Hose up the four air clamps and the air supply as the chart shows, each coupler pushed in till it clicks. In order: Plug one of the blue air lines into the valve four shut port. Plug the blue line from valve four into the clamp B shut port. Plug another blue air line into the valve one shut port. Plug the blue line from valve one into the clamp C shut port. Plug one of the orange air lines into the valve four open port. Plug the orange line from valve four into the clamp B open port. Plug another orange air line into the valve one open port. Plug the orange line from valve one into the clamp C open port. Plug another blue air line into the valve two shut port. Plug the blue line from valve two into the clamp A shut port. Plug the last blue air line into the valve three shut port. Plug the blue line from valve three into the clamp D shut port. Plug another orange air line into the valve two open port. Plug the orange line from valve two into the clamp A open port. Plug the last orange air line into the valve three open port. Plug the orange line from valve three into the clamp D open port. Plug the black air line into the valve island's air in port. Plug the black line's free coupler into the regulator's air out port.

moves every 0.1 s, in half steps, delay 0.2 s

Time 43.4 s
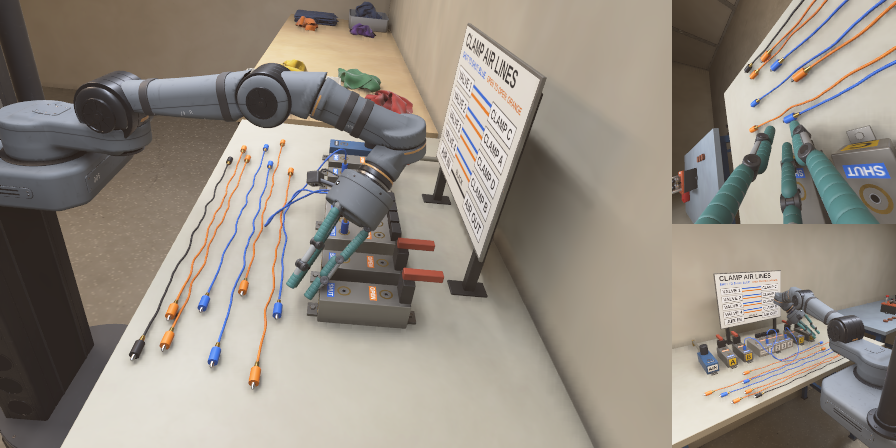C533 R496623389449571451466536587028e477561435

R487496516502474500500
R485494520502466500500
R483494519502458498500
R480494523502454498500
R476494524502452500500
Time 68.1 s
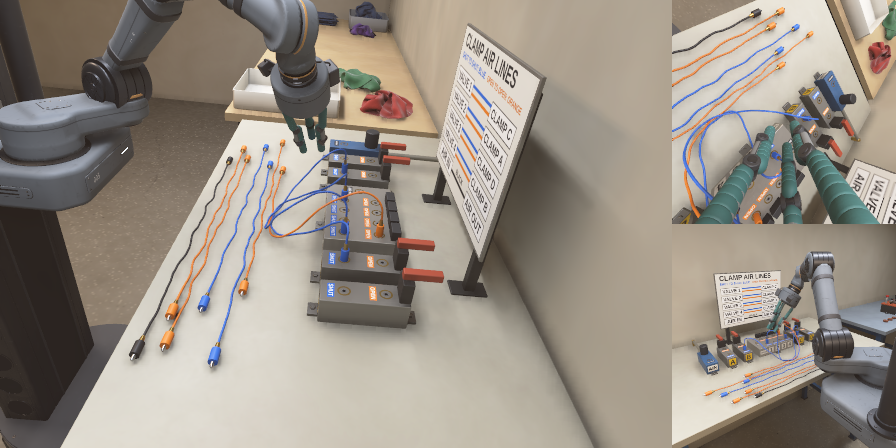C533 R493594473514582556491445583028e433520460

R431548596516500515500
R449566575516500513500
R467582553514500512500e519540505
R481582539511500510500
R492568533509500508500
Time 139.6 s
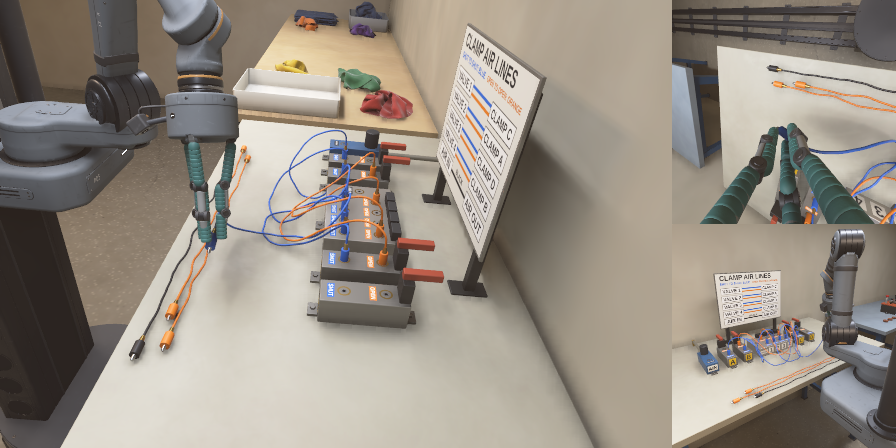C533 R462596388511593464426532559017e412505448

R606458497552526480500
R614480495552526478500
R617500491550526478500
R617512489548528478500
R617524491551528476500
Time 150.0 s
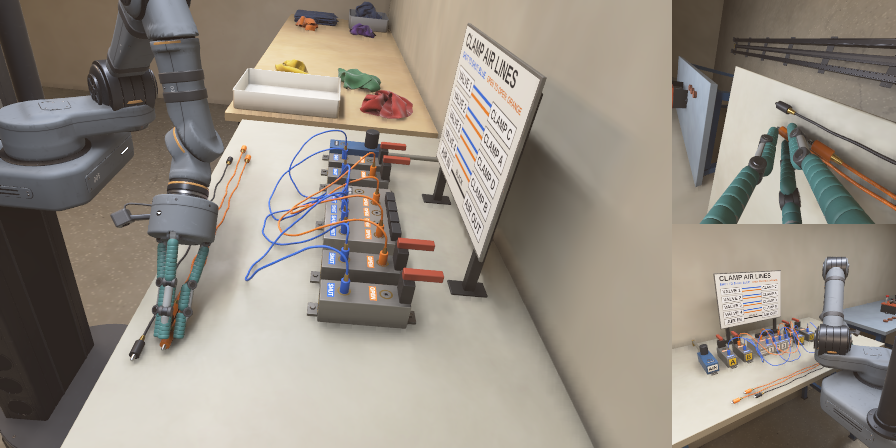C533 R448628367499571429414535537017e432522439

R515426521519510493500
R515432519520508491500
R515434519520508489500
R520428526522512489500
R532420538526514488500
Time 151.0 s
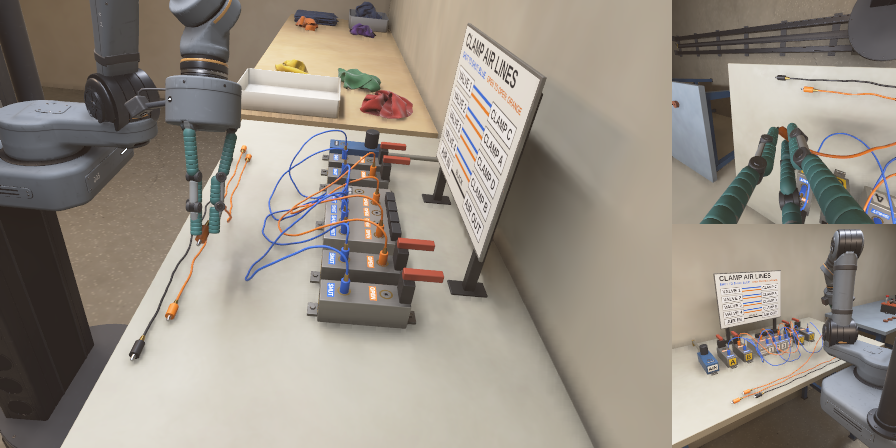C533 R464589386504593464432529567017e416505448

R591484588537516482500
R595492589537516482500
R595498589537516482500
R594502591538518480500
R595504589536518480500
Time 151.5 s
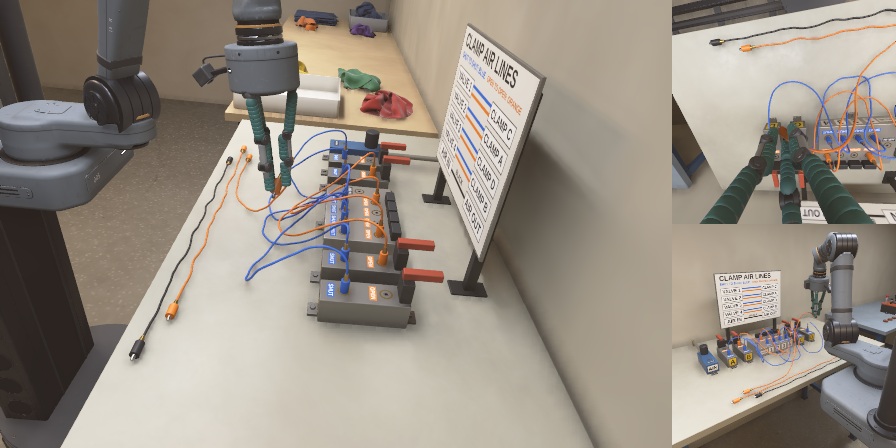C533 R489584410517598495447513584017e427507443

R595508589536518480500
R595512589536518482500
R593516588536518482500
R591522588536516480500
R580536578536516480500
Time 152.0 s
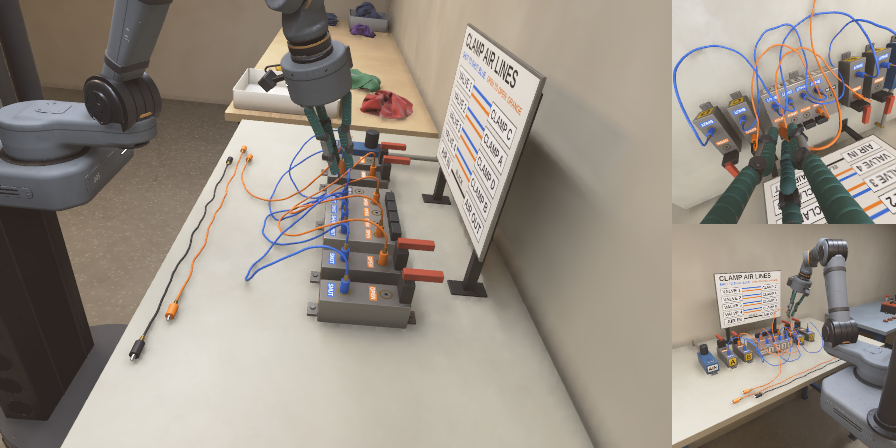C533 R515586433534591523462491592017e438512442

R561560559533516483500
R539578535529516485500
R515584517522512487500
R500572502515510492500
R496556499
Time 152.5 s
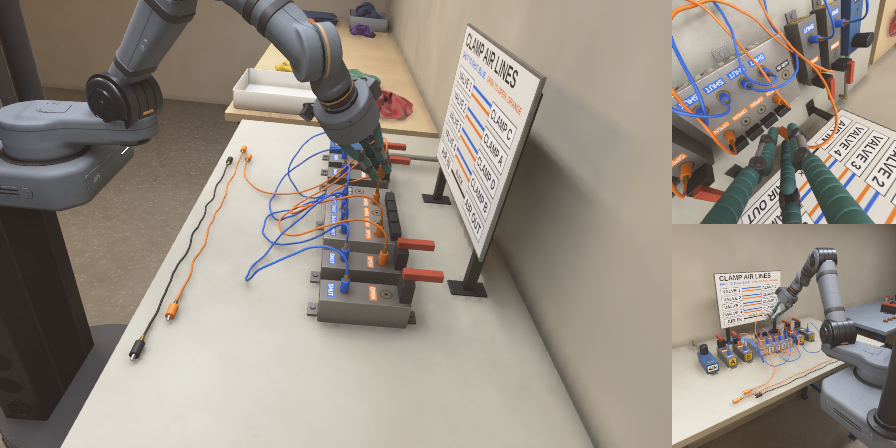C533 R532600449551575542471469591017e447519440

R496538499502502498500
R498522502
R498510500
R498504500
R500502500
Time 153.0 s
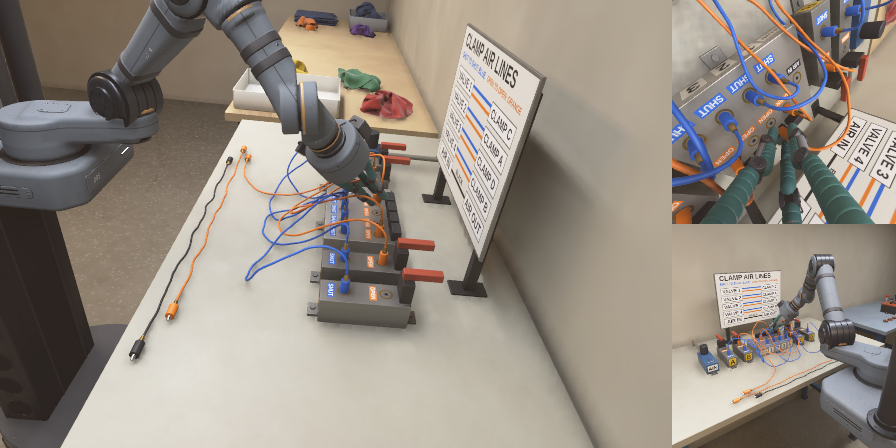C533 R531612449555571544473465590017e450523438

R500502500
hold
hold
hold
R502506500
R502512500
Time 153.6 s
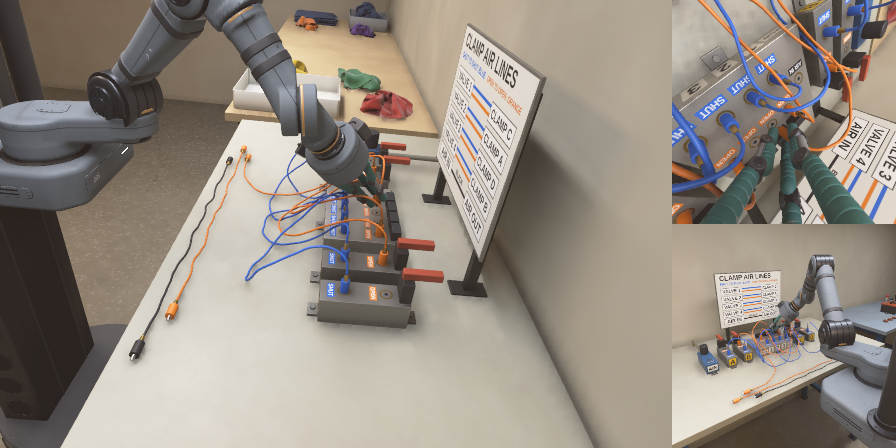C533 R531612449555571544473465590017e450523438

R502514500
R500514498
R500512500
R500510500
R500510502
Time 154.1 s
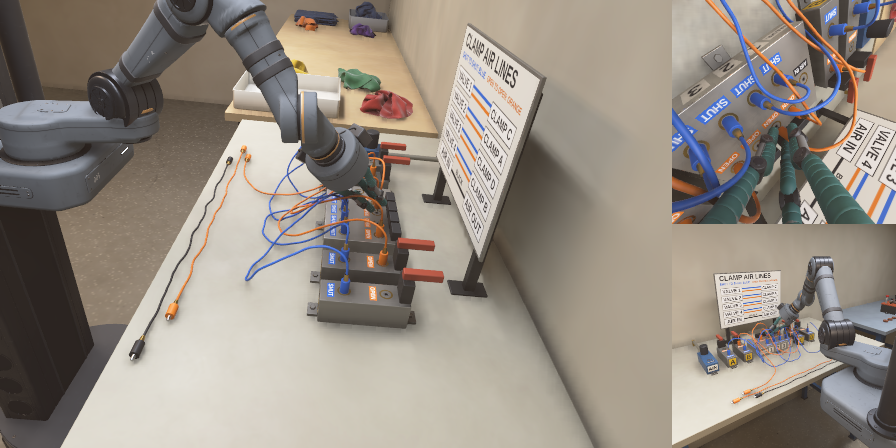C533 R532616449555571544473465590017e452525438

R500510502
hold
hold
hold
R500506502492500511500
R500504502485500520500
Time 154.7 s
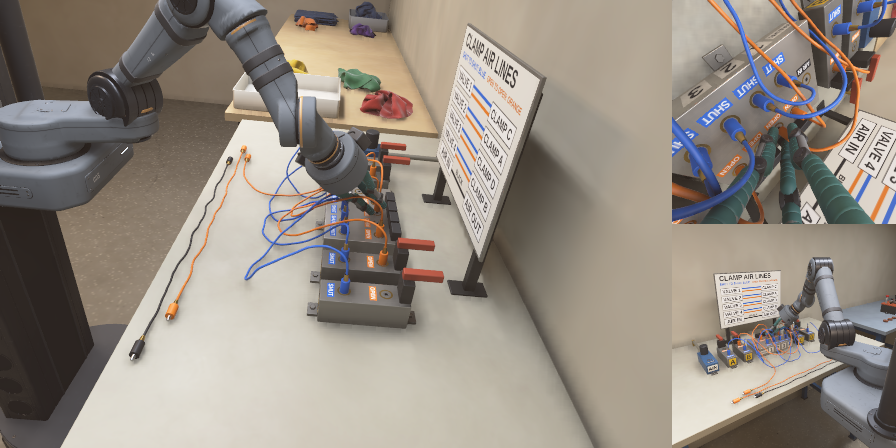C533 R532617449556571544473465590017e452525437

R498504500480498525500
R498506500480498523500
R498508500480500523500
R498510498480502521500
R496516497488500514500
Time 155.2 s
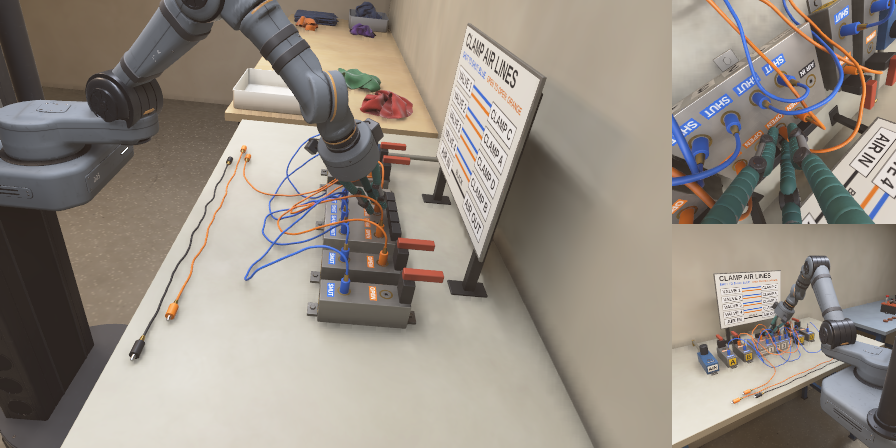C533 R532617450541585533478474594017e454524443

R496522497
R497526495499500504500
R496528497
hold
hold
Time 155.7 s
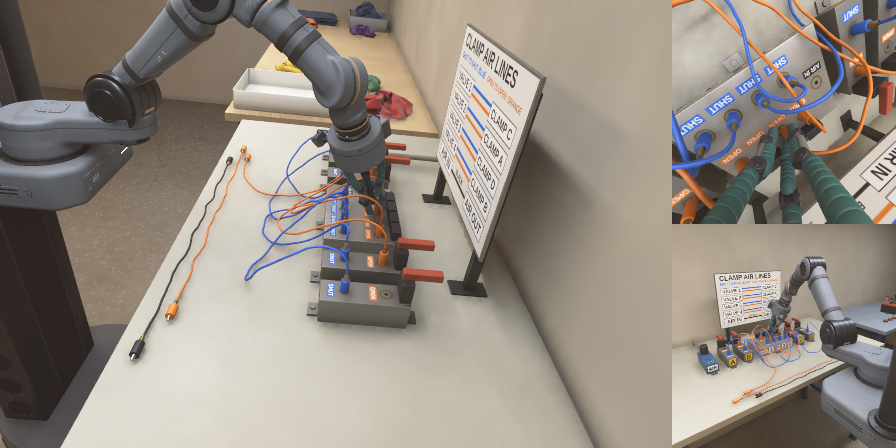C533 R532618450535590528480478596017e456525444

R498508498497500506504
R498498500
R500496500
hold
hold
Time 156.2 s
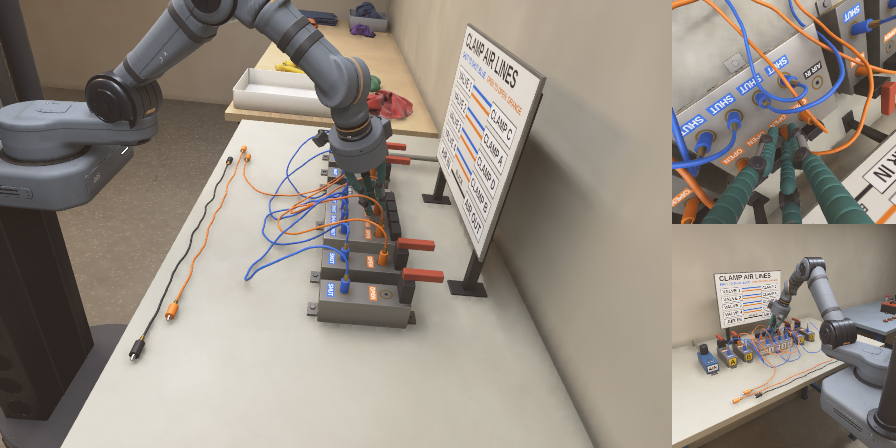C533 R532618449533591526481479596018e456525445

hold
hold
R498498500500500500510
hold
hold
R500500500
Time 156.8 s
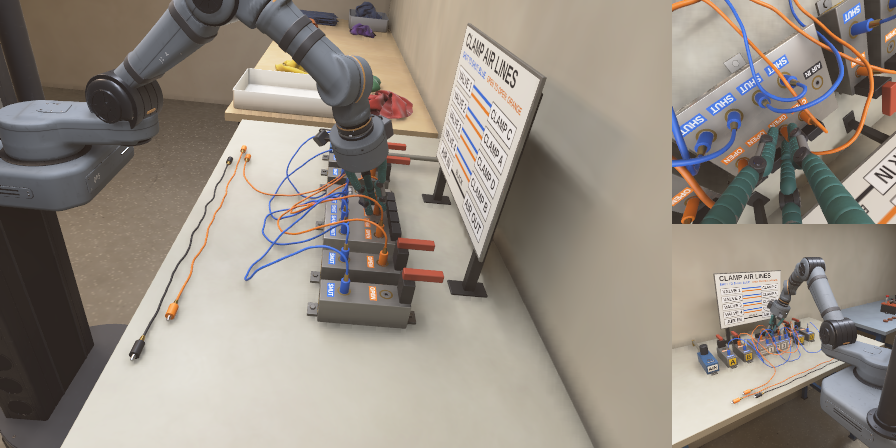C533 R532617449533591526481479596022e456525445

R502498500
R500490500
R496470497
R491450492502500500500
R481428491506500503500
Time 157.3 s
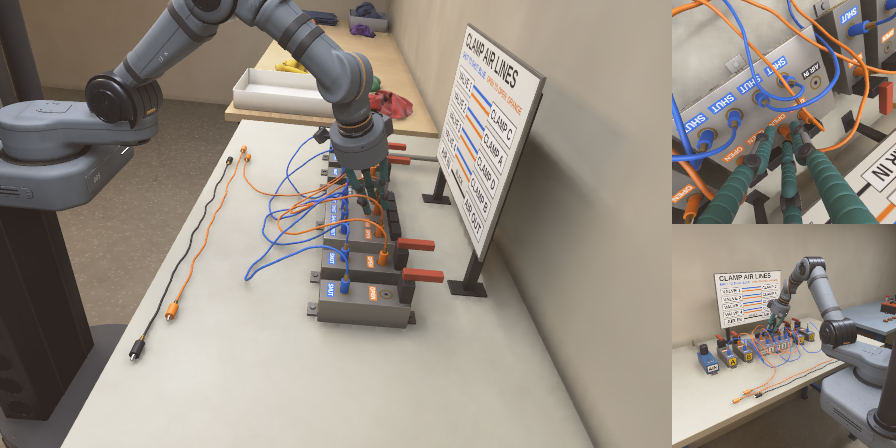C533 R531614449533591526481479596028e455524445

R470414497509502508500
R446422521512502510500
R421438548516500513500
R406462565516500513500
R403482573516500513500
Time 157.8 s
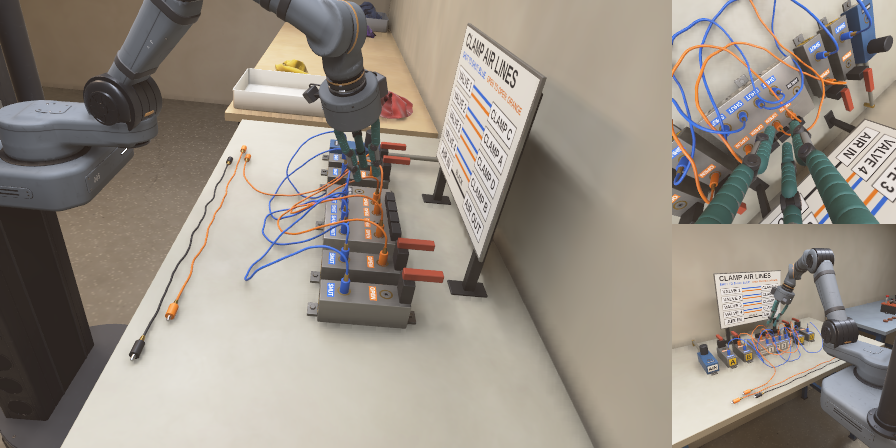C533 R519594453528590534484469594028e444515445

R401494581516500515500
R401500581516500515500
R401504581516498515500e447482540
R404508579516498515500
R403512583516500515500
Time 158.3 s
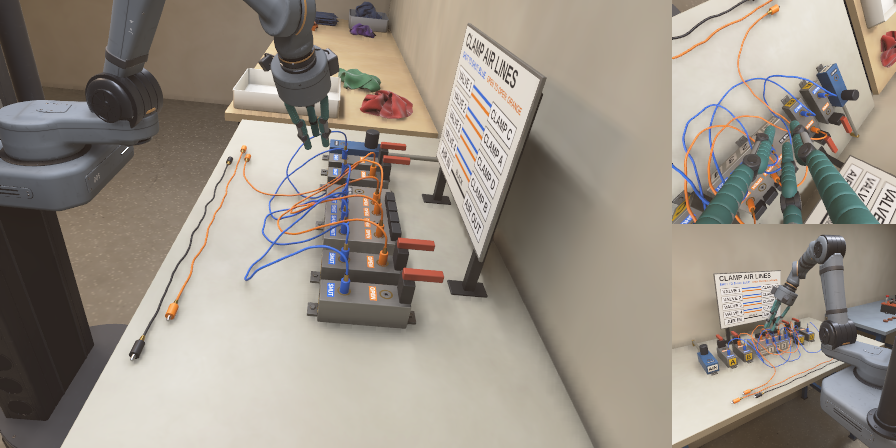C533 R493592474519586547488455588028e426507455

R403514581516500515500
R404518579516500513500
R404524579516500513500
R406534578516498515500
R415546573514498514500e497502530
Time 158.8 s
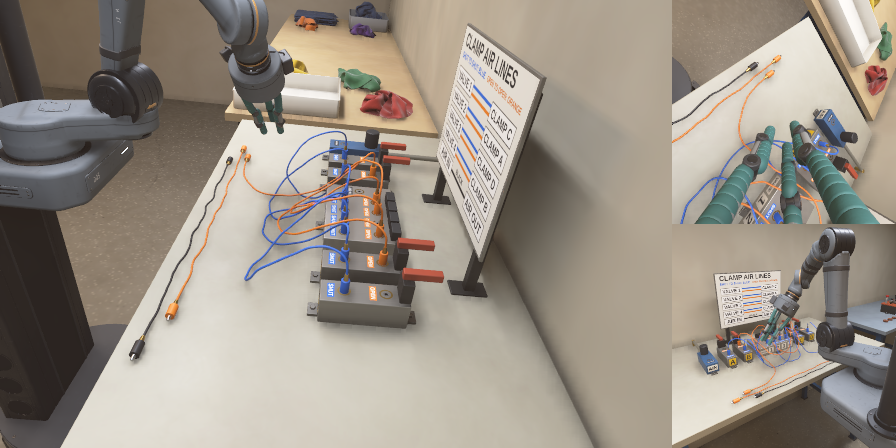C533 R468596496511580559494441581028e412504464

R434566558514500512500e536510528
R454578545512500510500e573522514
R476576535511500510500e583534504
R491566527507500507500e571542502
R498552522e548538506
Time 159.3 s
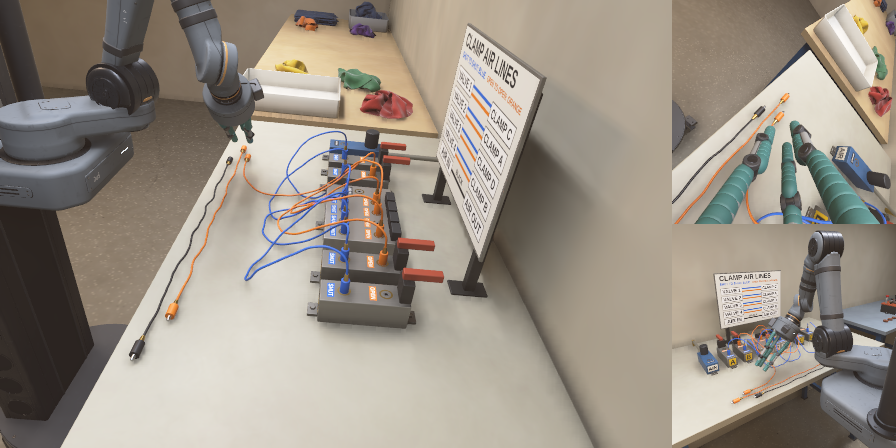C533 R453614512503572570501430572028e424509468

R503536519500500502500e524526512
R505518509e509516510
R504506503e497504508
hold
hold
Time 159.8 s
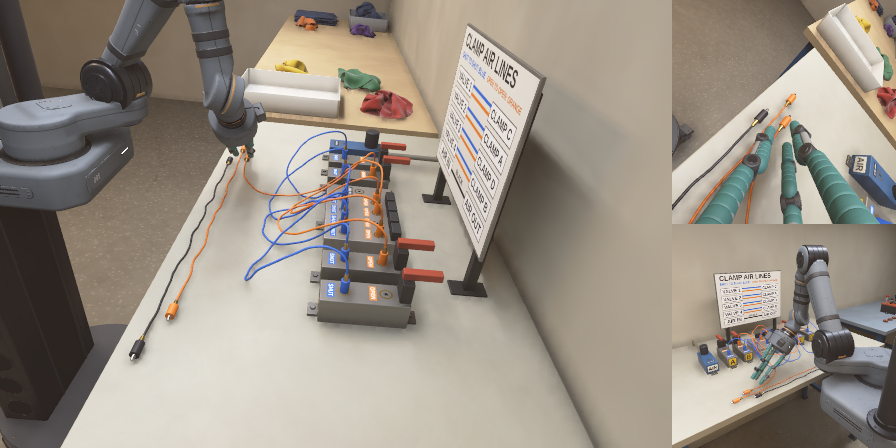C533 R454623516502570571502429570028e432516470

hold
R503506521
R503514541500502500500e497514532
R504524547e496524538
R504530539e503528531
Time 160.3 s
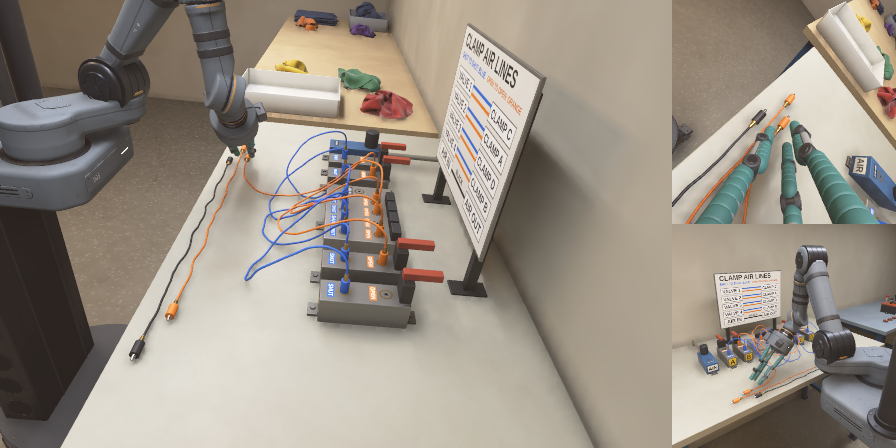C533 R454624520502571571503429571028e432517473

R502530523
R501524506498502498472
R498514500
R496506499
hold
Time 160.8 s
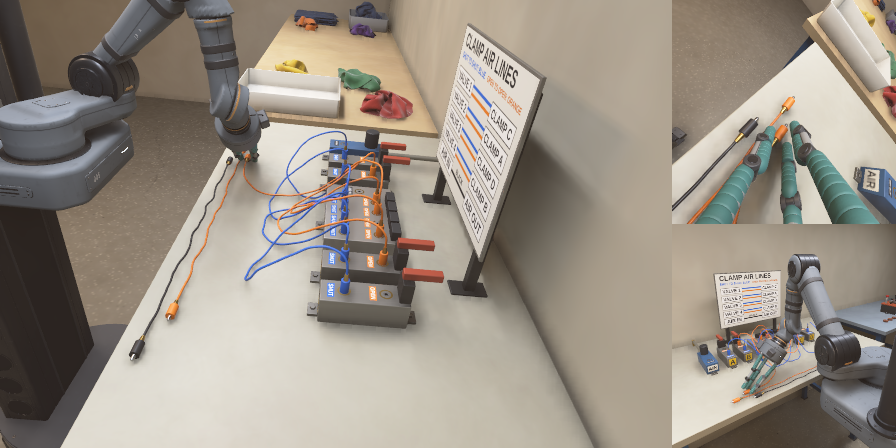C533 R454630525503571571503429571022e433523477

R500504500500500500500
hold
hold
hold
hold
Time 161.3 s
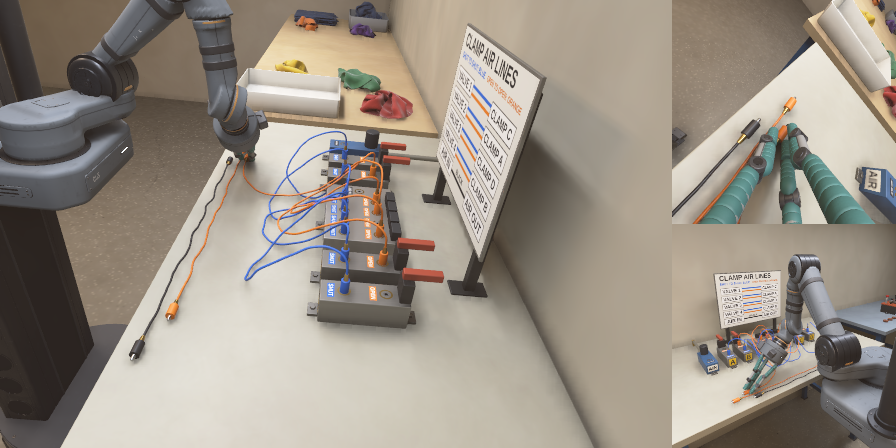C533 R454631525503570571503429570017e434523477

R505482497498500500500
R509460493496498497500
R510442491489492492500
R510432489484488487500
R514416488474482484500
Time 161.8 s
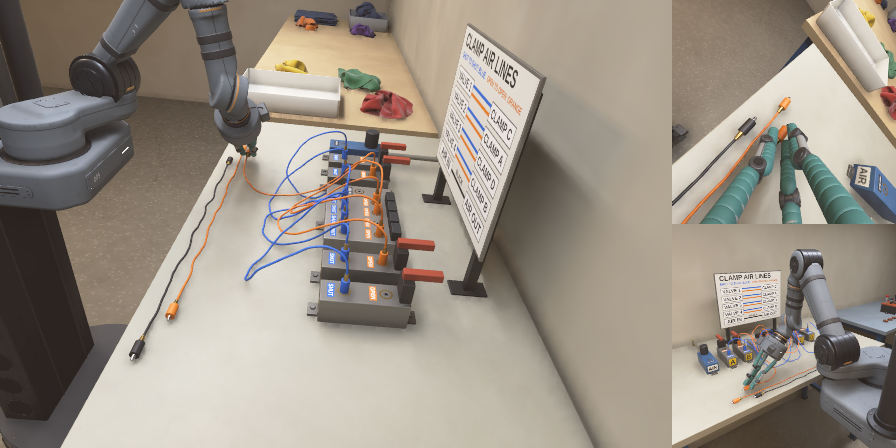C533 R455623524503573568499432574017e427516479

R520404487469476479500
R535396486465472476500
R549392486462470473500
R571408487460470473500
R593424491460470473500
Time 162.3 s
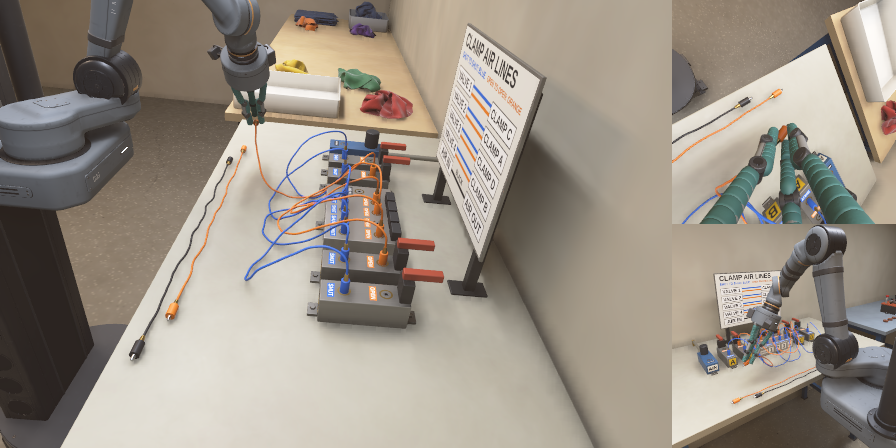C533 R462597521507590543470460587017e403505485

R610450496460472473500
R622470498460472471500
R626486501461470469500
R627496503461470469500
R627504503461470469500e565546549
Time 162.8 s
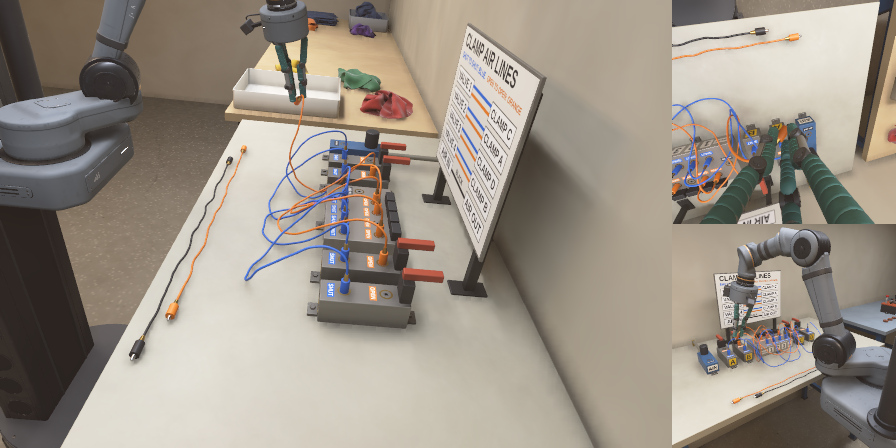C533 R491584519523597510443505582017e418510493

R627512503461470469500
R627522503459468469500
R621532502459470469500
R593558499461470469500
R559580502464472472500
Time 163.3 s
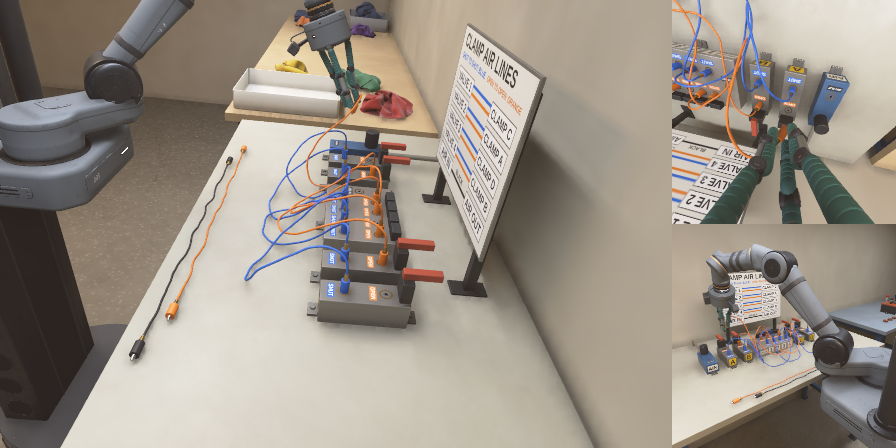C533 R524588518547587484431548554017e436524505

R524584504471476479500
R503576505478482484500
R498564502487490492500
R496548499494494497500
R498530500
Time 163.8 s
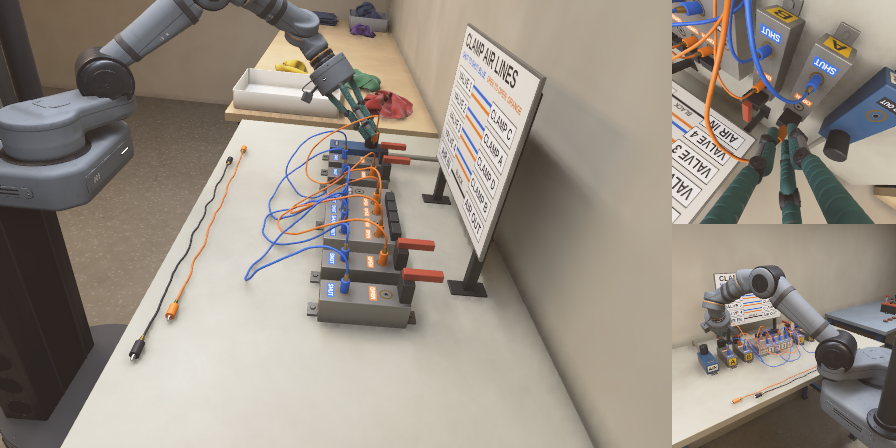C533 R532607518565571474434570527017e435532513

R498516498
R498508500
hold
R500502500
hold
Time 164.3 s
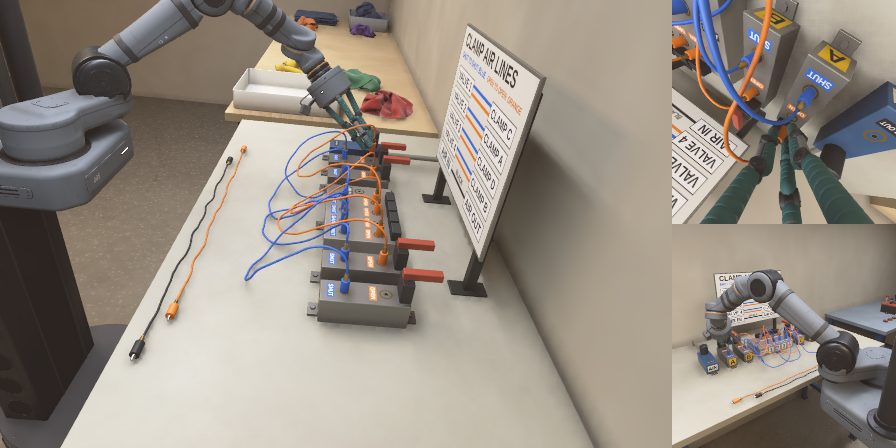C533 R532612518566571475434570526017e435534514

hold
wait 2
R500508498
R500514498502500498500
R500516498
R500514498502500498500
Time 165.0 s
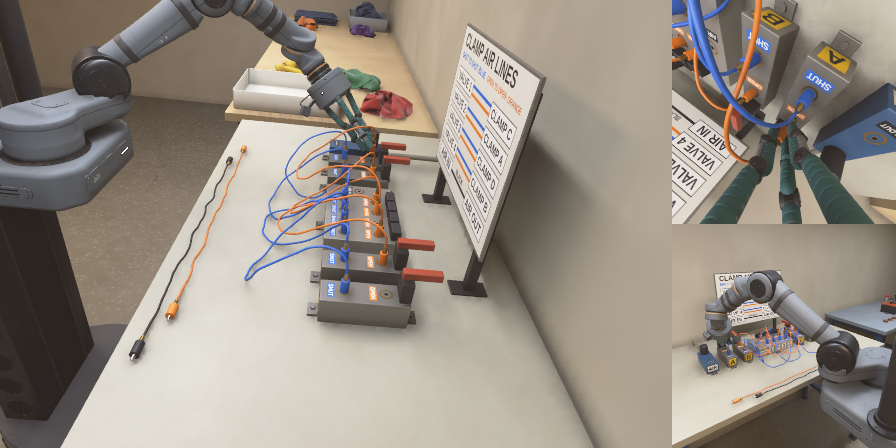C533 R532613518566571475434570526017e436534514

R500512500
R500510500502500500500
R500510500
R500512502
hold
